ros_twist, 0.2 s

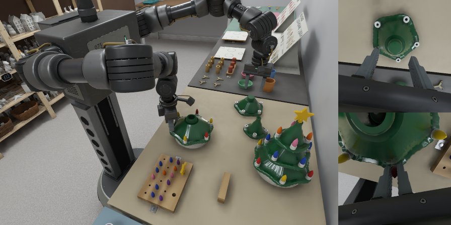R 389 -23 898, 0 0 -100, 63 -78 0, 11. L 632 339 948, 0 0 -100, -100 -2 0, 56. Base. Camera 723 -514 1460, -44 64 -63, 86 51 -8

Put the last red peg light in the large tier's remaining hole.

right_twist: {linear: {x: 0.000, y: 0.000, z: 0.000}, angular: {x: 0.00, y: 0.00, z: -0.04}}
right_gripper: {position: 0.026}
left_twist: {linear: {x: 0.001, y: 0.000, z: -0.041}, angular: {x: 0.00, y: 0.00, z: 0.00}}
left_gripper: {position: 0.056}
cmd_vel: {linear: {x: 0.000, y: 0.000}, angular: {z: 0.00}}
